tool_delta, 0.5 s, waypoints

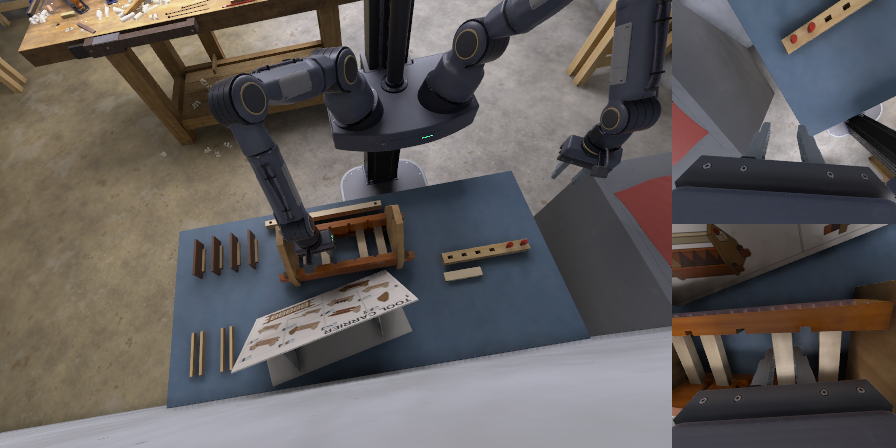R -131 915 321, 18 98 2, -97 18 -14, 25. L 536 755 458, 0 100 0, -89 0 45, 38. Base. Camera 947, -9 90 42, 99 10 0

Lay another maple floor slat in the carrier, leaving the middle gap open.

R500502508483499500475 L500500500500500500500 B500500500
